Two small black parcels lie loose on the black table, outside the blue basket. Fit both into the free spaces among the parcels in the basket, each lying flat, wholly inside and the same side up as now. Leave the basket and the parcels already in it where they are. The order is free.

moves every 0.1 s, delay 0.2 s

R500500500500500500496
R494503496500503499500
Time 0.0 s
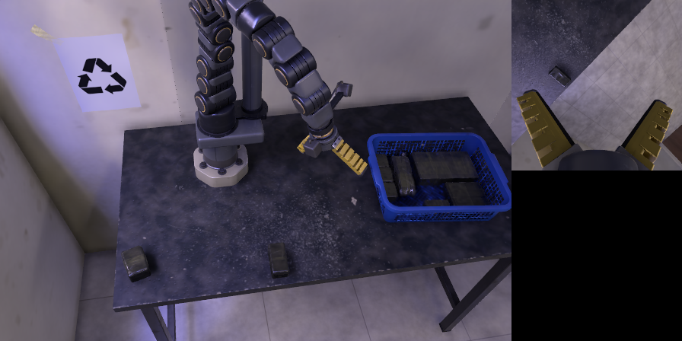C550 R539654386533594504573477436088e492588418

R486507490501508498495
R478511484502512497500
R472514480502515496495
R469516480502517495500
R467517482503518495496
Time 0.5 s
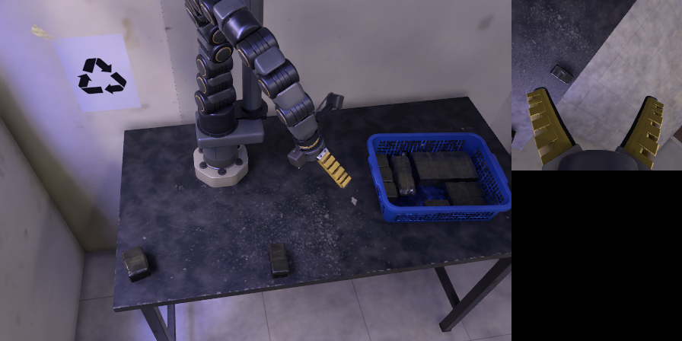C550 R532658381537593502563476426078e488590416

R466517482502518496500
R465517483502517496496
R465518485502517495500
R465518487502517495500
R464518489502517495500
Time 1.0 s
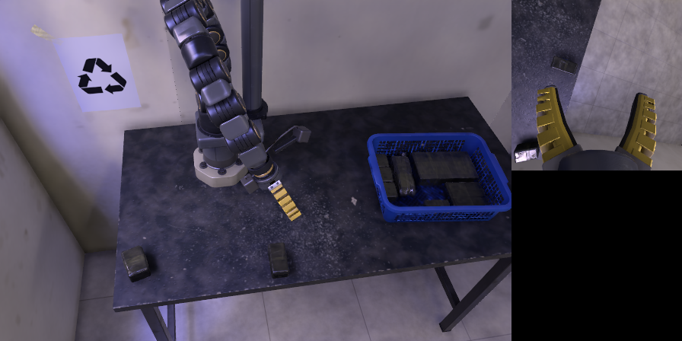C550 R513667371544590492534475409071e473595412

R463519490501517495497
R462520492502517495500
R462520493502517495500
R462520494501517494500
R462520496500517494500
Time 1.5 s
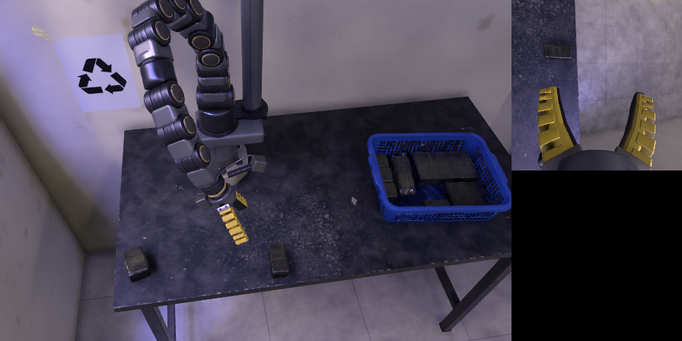C550 R493677366548585480500477403069e456603411

R462521498501517495500
R462521500501517495500
R461521501501517494500
R461521503501517494500
R461522505500517494500
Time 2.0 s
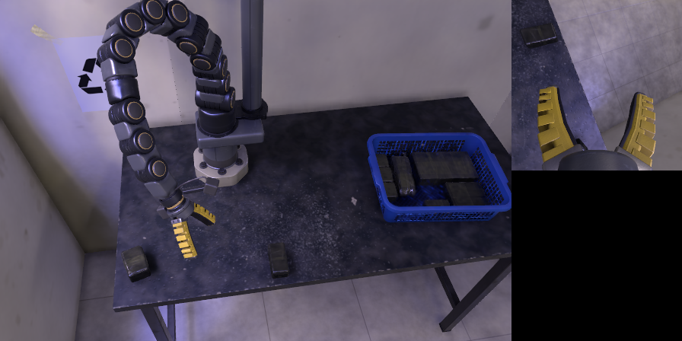C550 R473689364549580466467481408069e439613414

R461523507500517494500
R462523509500517494500
R462523510499517494500
R463524512499516494500
R463524514500516493500
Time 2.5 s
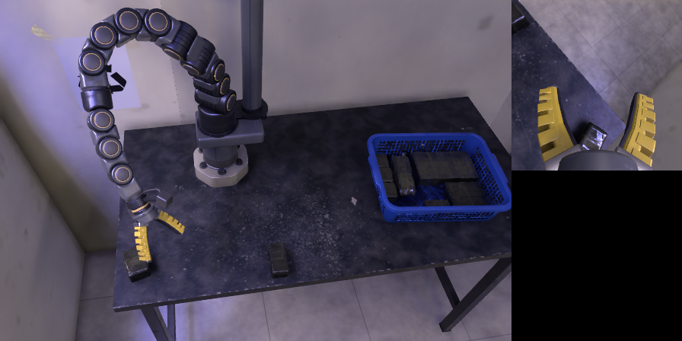C550 R451701368544574450437486424069e422626424

R463524515499517493500
R464525516499517494500
R466524517499516494500
R469523518499515494500e488526528
R475520516498512495500e491521522
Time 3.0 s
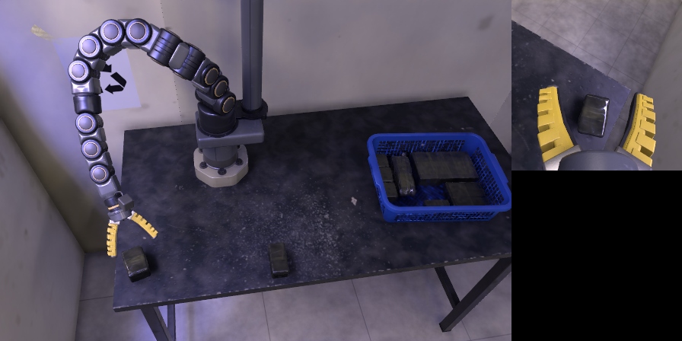C550 R431714376535568436415495447069e409643440

R482514512499509497500
R489508507500505498500
R495503502500502499500
hold
hold
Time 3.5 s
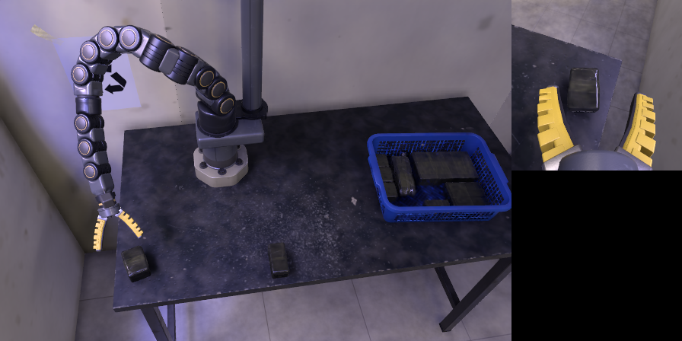C550 R421722382529564429407500463069e405653450

R501501500
R506508498500498500500
R512516495500495501500
R514523492500495501500
R513525491500496500500
R510521492
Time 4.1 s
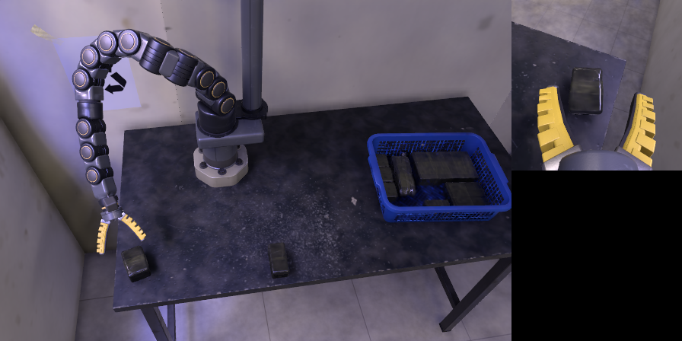C550 R424727380531565430409500459069e406658446

R506513494
R502507497
hold
hold
R500500500
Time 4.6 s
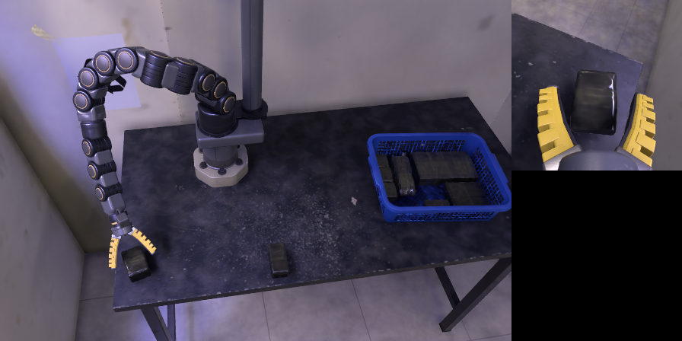C550 R428735377533565431410500456069e406663440

hold
R500500500500499500460
R500500500500499500460
R500500500500500500460
R500500500500500500460
R500500500500500500490
R500501500500500500490
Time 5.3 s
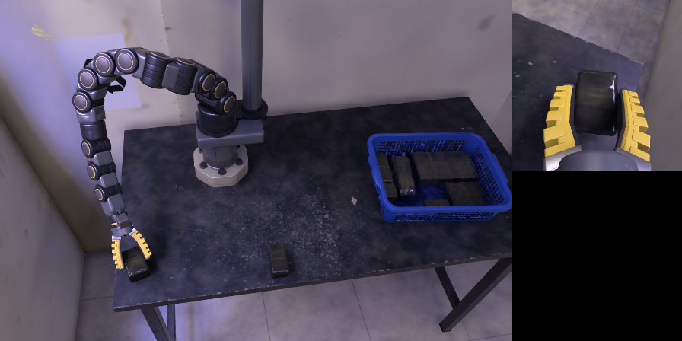C550 R428735377534564431410500456045e406662439

R500501500500500500490
R500501500500500500490
Re497498496
hold
Re497497495
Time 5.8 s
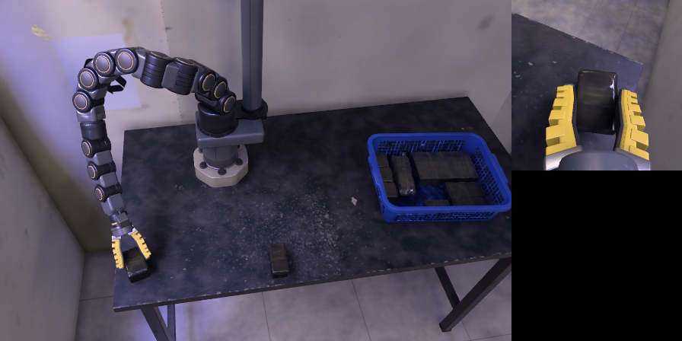C550 R428735377534564431410500456044e406662440

hold
Re498498495
hold
Re498497494
hold
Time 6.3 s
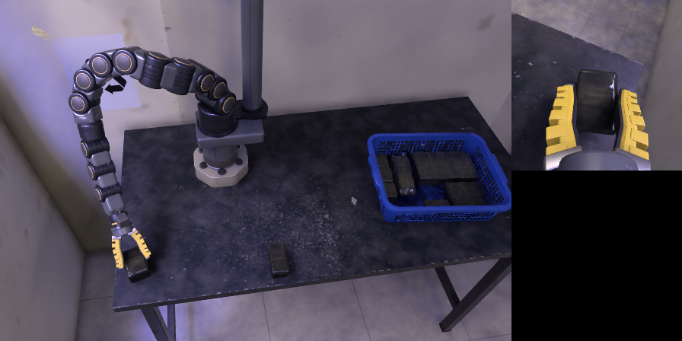C550 R428735377534564431410500456044e404661437

Re498497494
hold
R500501500e498497493
Re498497492
Re499497492
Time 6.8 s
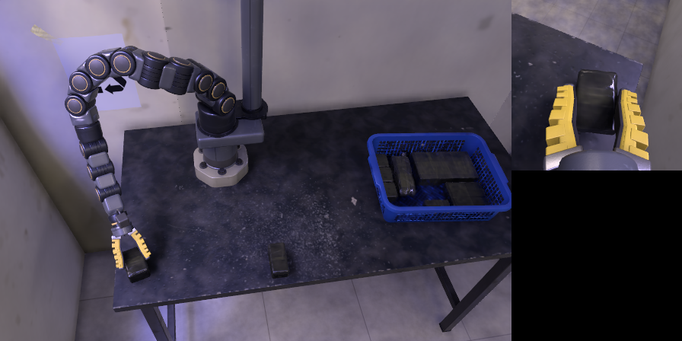C550 R428735377534564431410500456044e403659434

Re499497492
R500500499
Re500497492
Re500496490
Re500496490
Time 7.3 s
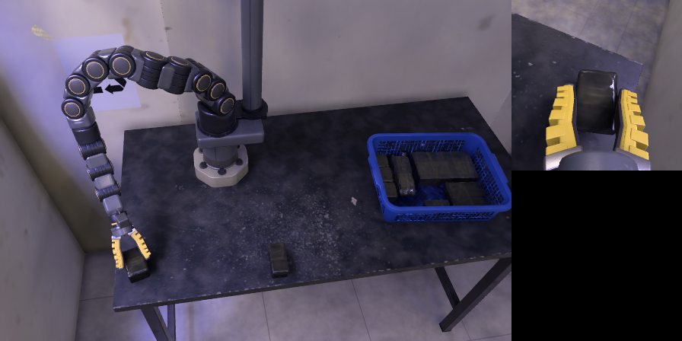C550 R428735377534564431410500456044e403658431

Re501497490
Re501497489
Re502497489
Re503497488
Re504497488
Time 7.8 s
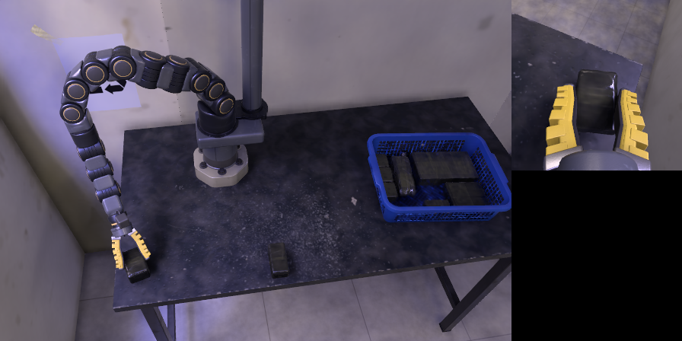C550 R428735377534564431410500456044e403656425

Re505497488
Re506498488
Re507498488
Re508498488
Re509499488
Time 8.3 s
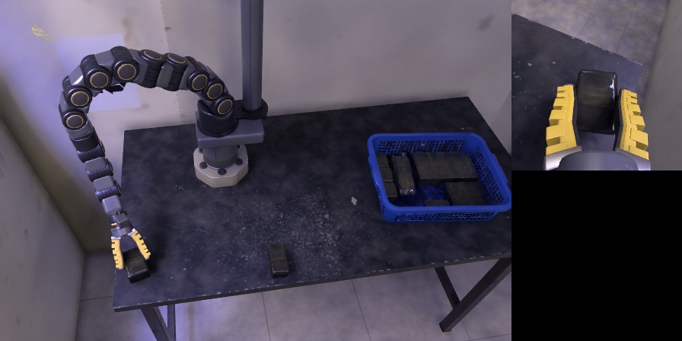C550 R428735377534564431410500456044e405654419

R501500500e510499489
Re510500489
Re511500490
Re512500490
Re512501491
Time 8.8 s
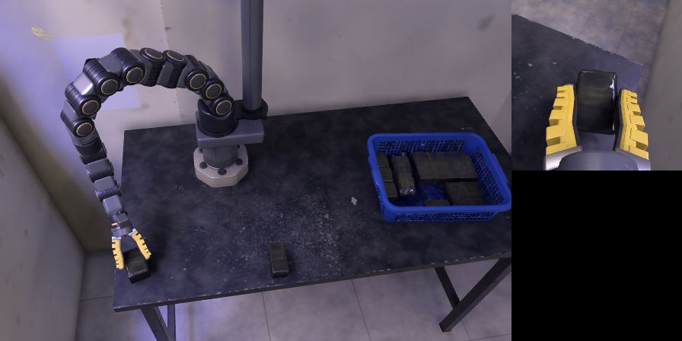C550 R428735377534564431410500456044e410654413

Re513502492
R500498499e513500493
R501485499e514487495
R503470498500500501500e517473497
R511464492501498502500e527465492
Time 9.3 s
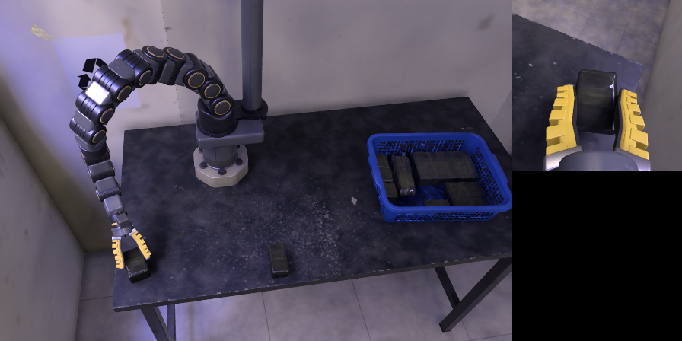C550 R428735377534565431410500456044e417654408

R521465483502496504500
R532475475503495507500
R541486471503494508500
R546491472503494508500e553485478
R548493475502494508500e555488482
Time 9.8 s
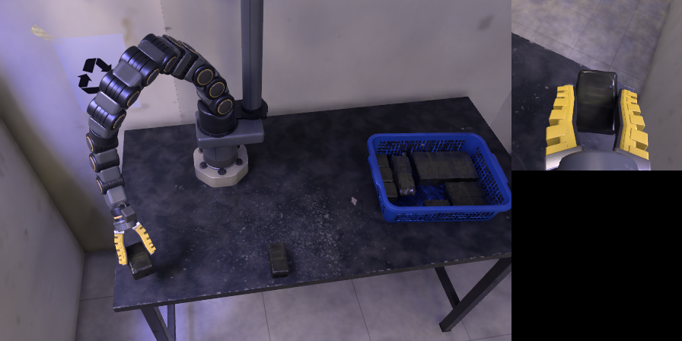C550 R436719371532569435412495452044e434637402

R549494478501493508500
R550493479500493506500
R551493482499493504500
R552494486498493503500
R553495489499492503500e546497498
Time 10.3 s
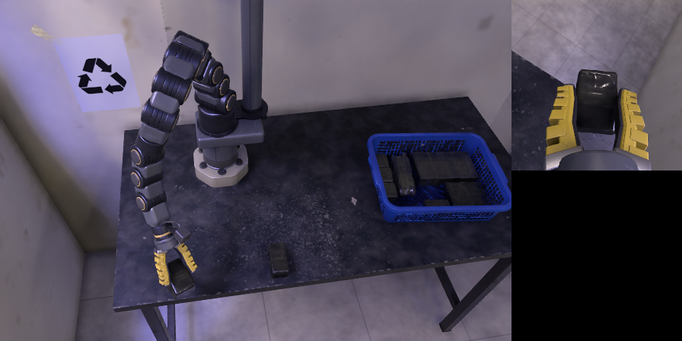C550 R462715357529575441420485441044e461630393

R554496492499492502500
R554496495498492500500
R554496498498492499500
R554496501499491499500
R553496503499491499500
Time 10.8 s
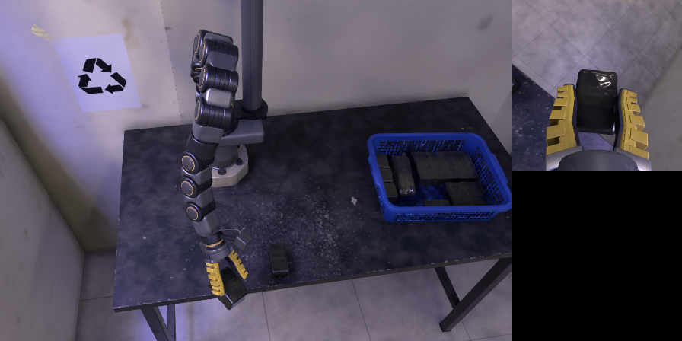C550 R491712352534575443430480431044e485628392

R553497506499492499500
R553497510499492498500
R552497513499491497500
R552497515499491497500
R551497517500492497500
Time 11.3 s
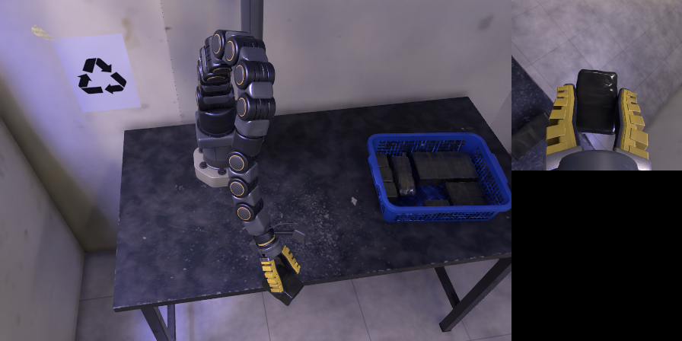C550 R523711355546573449443480420044e507628398

R550497519500492497500e531501517
R549497522500491497500
R548498525500491497500
R547498527501491497500
R545497529501491497500
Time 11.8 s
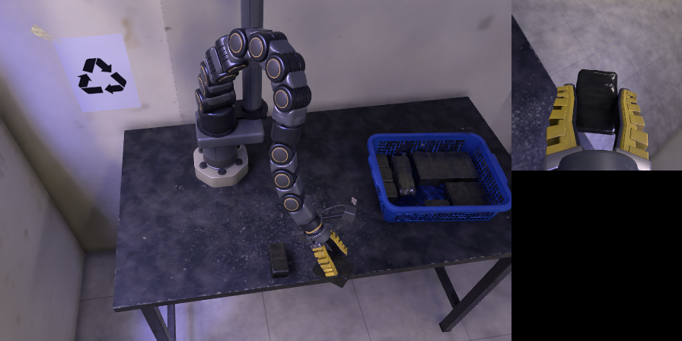C550 R548709364556570456454482413044e520629405

R544497531501491497500
R542499533502491498500
R540500536502492498500
R538500538502492498500
R536500539503491498500
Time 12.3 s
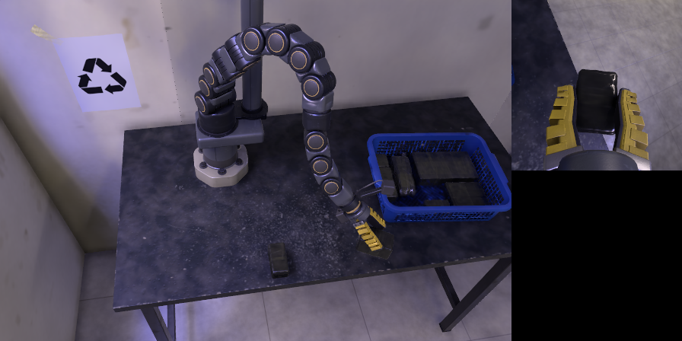C550 R573708380566568468469486406044e533629415

R535500540503491498500
R533499542503491497500
R531498544503491497500
R530499545503491498500
R528500546504491499500e515503528
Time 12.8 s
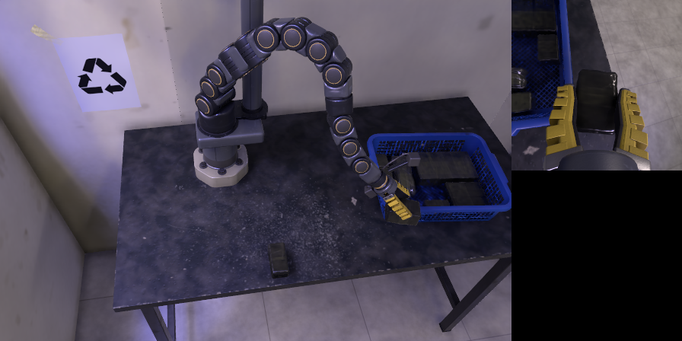C550 R594709404574566484485492401044e545631429

R524500545504492499500e513503525
R519500542503492499500e510502520
R514499533503494499500e507501514
R510499523502496499500e505501510
R505500512
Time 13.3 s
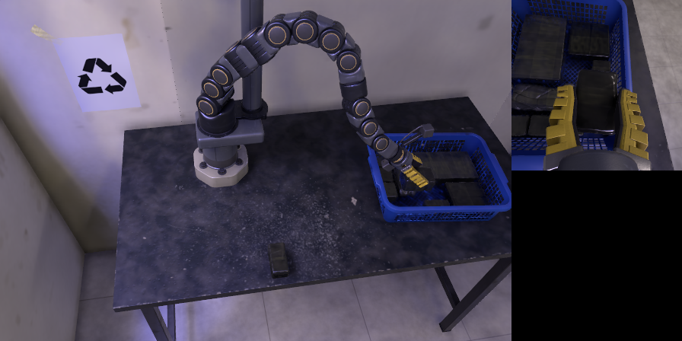C550 R607709428576565500501499400044e552632441

hold
hold
hold
R512508500
R525518500
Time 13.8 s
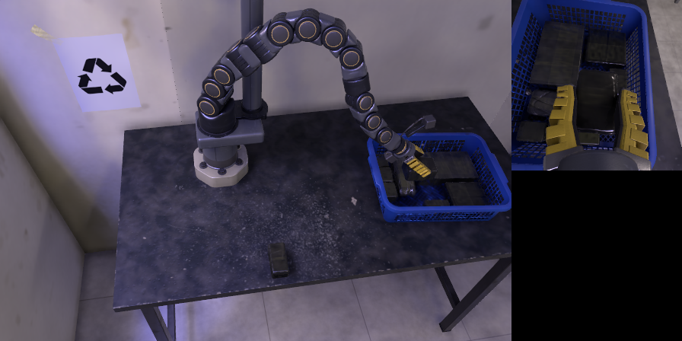C550 R609709432577564502503500400044e552632443

R531524500
R531526500
R525528501
R516529500
R508525499
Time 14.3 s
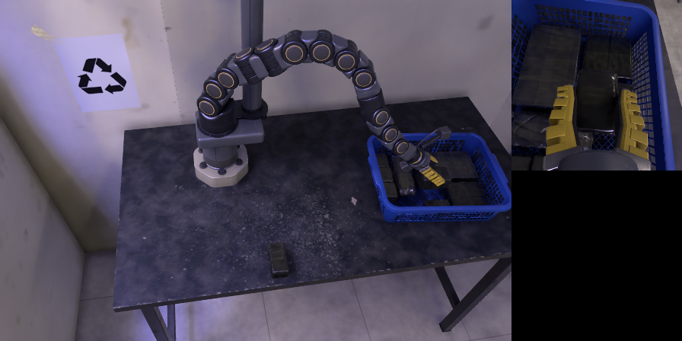C550 R623720433577564502503500400044e560643440

R502522499500500501500
R500518500
R499516500
R500508500
R500502500
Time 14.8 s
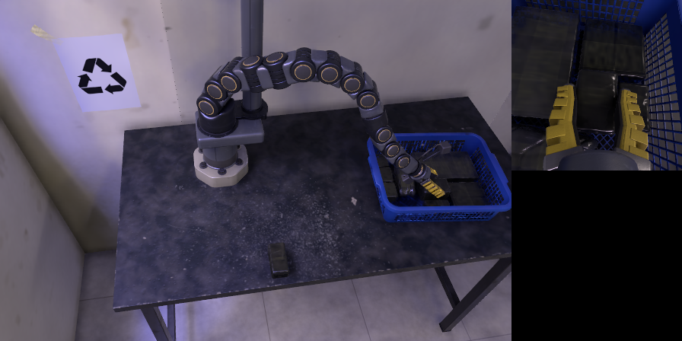C550 R626732433576565502503500400044e565656438

hold
hold
R500499500500500500513
hold
hold
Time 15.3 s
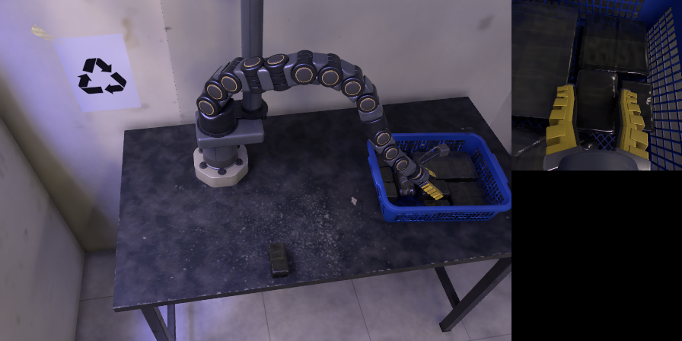C550 R626734433576565502503500400044e565658438

hold
hold
hold
R500486500
R500471500
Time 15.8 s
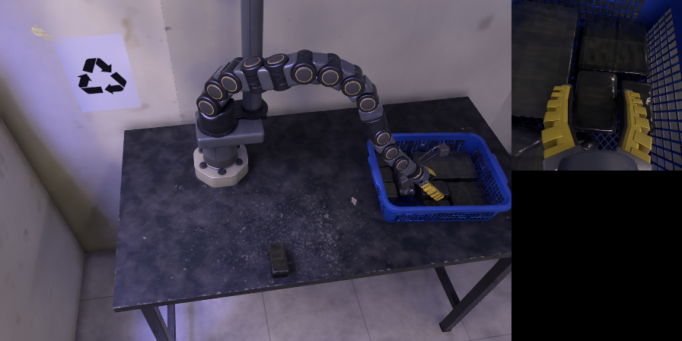C550 R626734433576565502503500400051e565658438

R500459499
R496455495500501500500
R487462482501506502500
R477475469502511504505
R469488460502513505500
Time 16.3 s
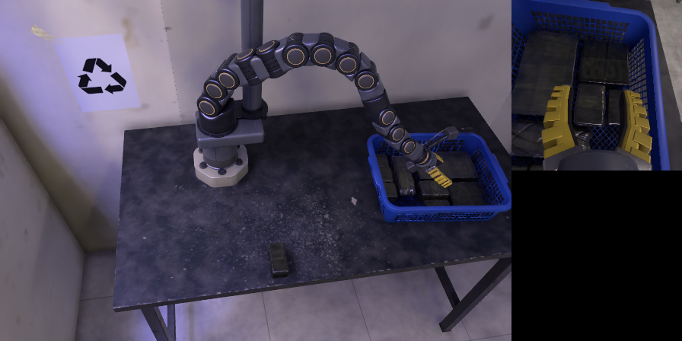C550 R624715431576565501501500400051e562644439

R464496458502514505505
R462501459502515505500
R461502461503516505500
R459502463503516504500
R458503464502516504500
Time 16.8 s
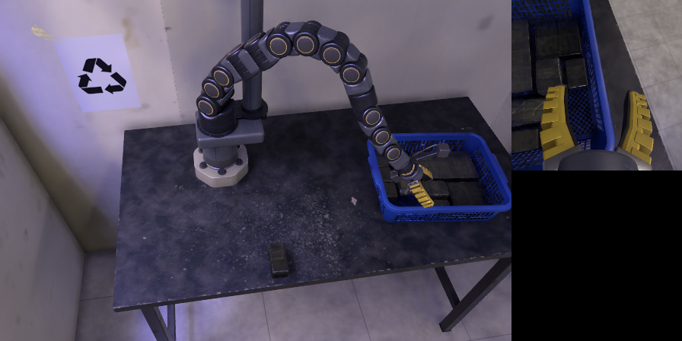C550 R604711407567572483472504404059e550632429

R456505467503516505500
R455505470503516505500e485496492
R454504472503517504500e488498499
R451505474503518504500e488500500
R449507477503518504500e489501499
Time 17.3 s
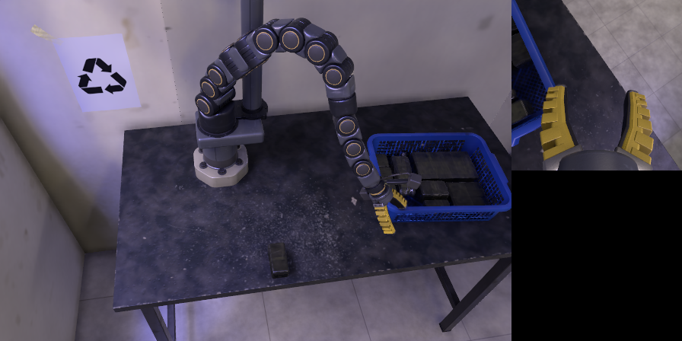C550 R582712391555578470447505415059e543629423

R449507480503518504500e490503500
R448508483504518505500e491504500
R450508485504518504500e491505499
R450508488503518503500e492507499
R450509492503518503500e492507497
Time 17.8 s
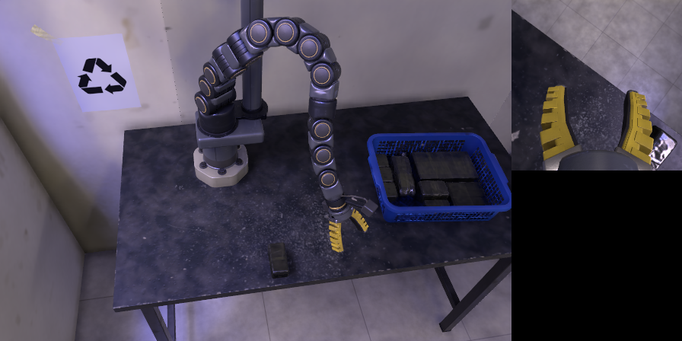C550 R554716380537584459421505439059e537630423

R450510496504519504500e493508498
R452510498504519504500e493508496
R454510500503518503500e494510496
R458510503503516503500e495511497
R468508503503512502500e496509497
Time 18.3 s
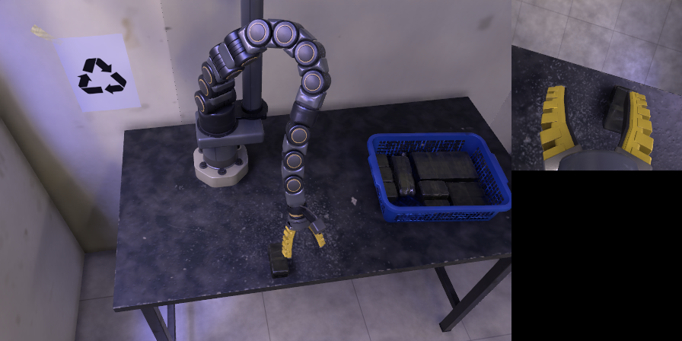C550 R525721377514588455404502473059e532635421

R479505502502509501500e497505497
R490503502e498502498
R497501501
hold
hold
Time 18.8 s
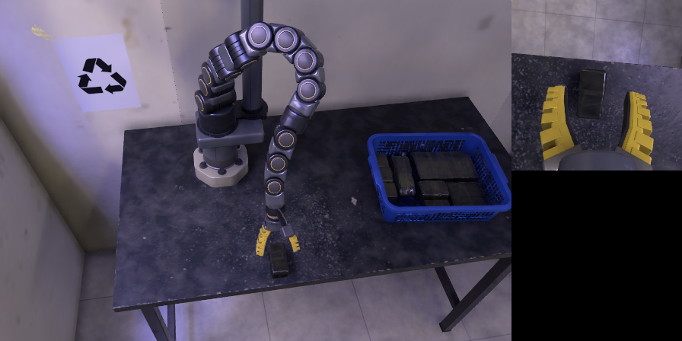C550 R515724378506590456401501487059e530638420

R502510500500501501500
R503520500
R503525500500501500500e511529503
R502525499500501500500e510532506
R502520498e507528508
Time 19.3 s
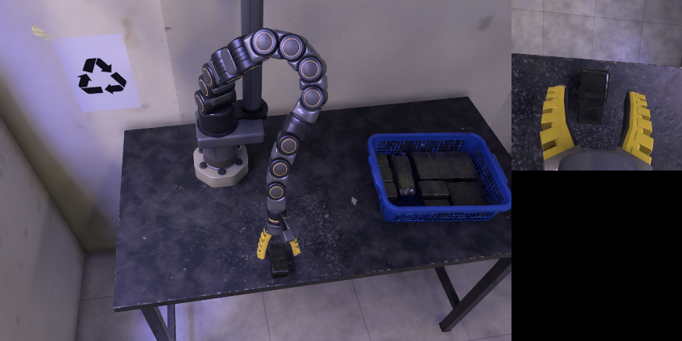C550 R516730378505590456401500488059e532642420

R501515499e504522508
R501507500500500500500e502511505
R500502500e501503502
Re500501501
hold
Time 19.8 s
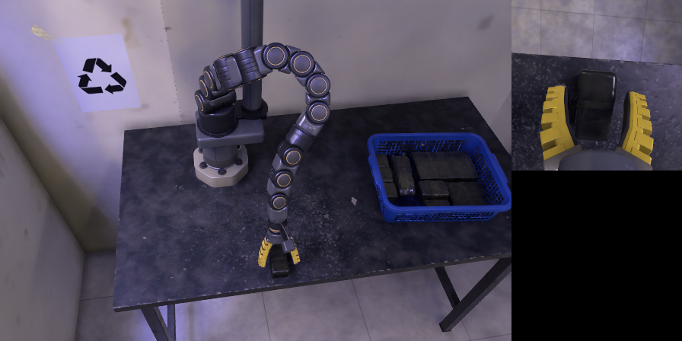C550 R516738378505590456401500488059e536655423

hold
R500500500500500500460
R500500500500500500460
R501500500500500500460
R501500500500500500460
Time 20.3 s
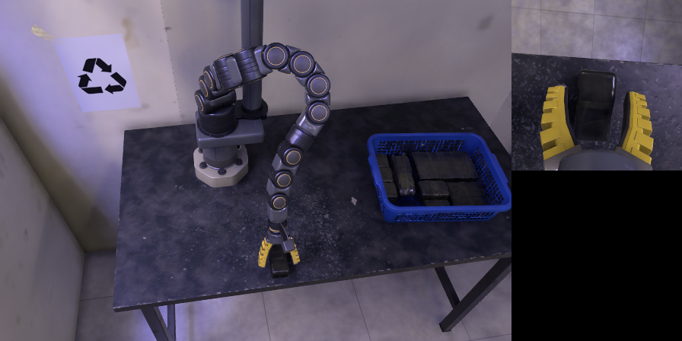C550 R516738378505590456401500488054e536655423

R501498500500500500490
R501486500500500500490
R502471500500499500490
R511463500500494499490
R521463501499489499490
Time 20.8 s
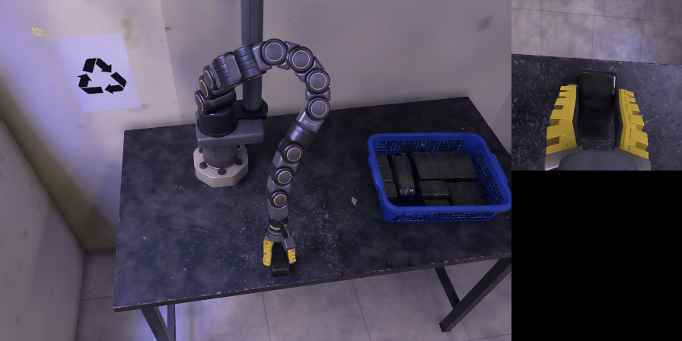C550 R516733378505590456401500488038e535652423

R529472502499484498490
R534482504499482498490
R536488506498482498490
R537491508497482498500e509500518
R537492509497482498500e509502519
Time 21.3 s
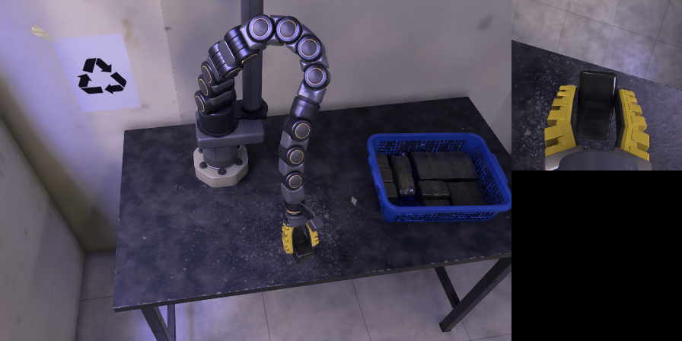C550 R530718379518589458407502464041e533635426

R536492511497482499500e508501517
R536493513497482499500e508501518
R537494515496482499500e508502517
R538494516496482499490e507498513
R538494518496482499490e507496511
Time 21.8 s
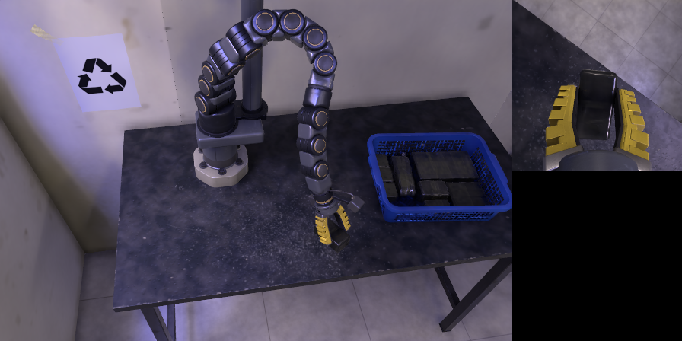C550 R550714385534586462424501435039e538635436

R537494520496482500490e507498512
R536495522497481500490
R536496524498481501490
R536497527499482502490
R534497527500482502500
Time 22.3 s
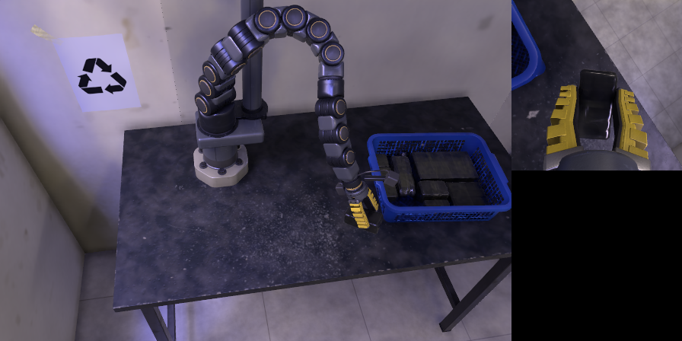C550 R573711397547583472455496411038e543633444

R533497528501482503500
R530499530502482504500e509495500
R530499531503482504500e509498502
R526500529503484505500
R523499527502485505500
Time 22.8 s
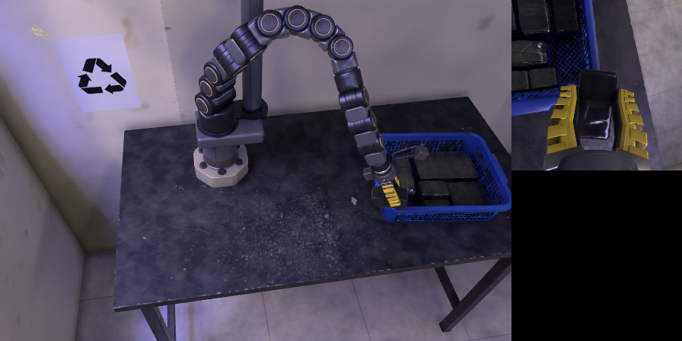C550 R591711413549587491487497401038e547630445

R517500521502488504500
R511500514502492503500
R505500507
hold
hold
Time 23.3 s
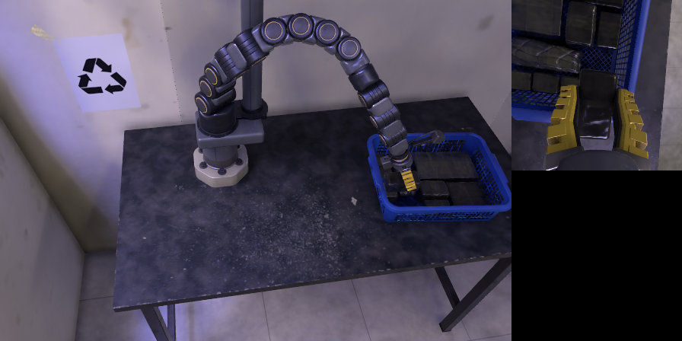C550 R599710423544590502506500400038e550631444

R507511498500499500500
R515522497
R518530496
R519531495
R513530495
